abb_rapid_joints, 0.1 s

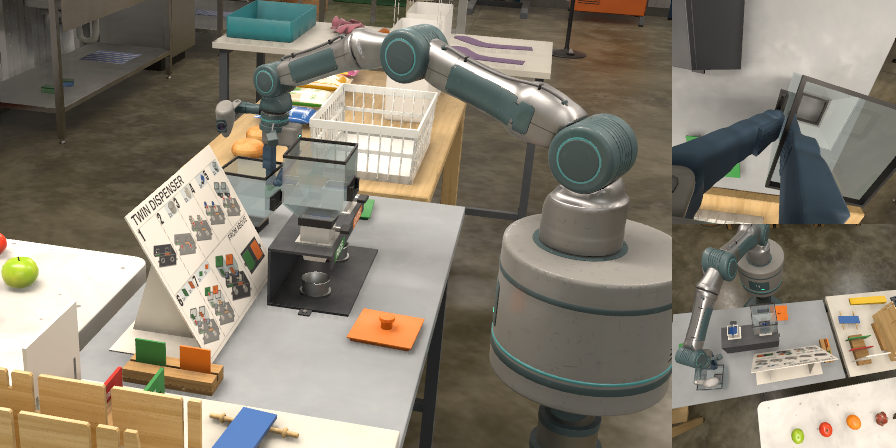R joints 15 68 46 0 66 70, 757 -200 116, 0 0 -100, 100 8 0, 2. Torso joints 203. Base. Camera -145 1697 888, 34 -86 -38, -92 -38 4
MoveAbsJ [15.3,68.2,45.7,-0.2,65.9,70.3], vmax, fine, tool0;
g_MoveTo 2.5;
Set_torso [203.4];
Set_base [0.0,0.0,0.0];

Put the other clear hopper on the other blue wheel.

MoveAbsJ [15.3,67.7,46.0,-0.2,66.1,70.2], vmax, fine, tool0;
g_MoveTo 0.0;
Set_base [0.1,-0.2,0.0];
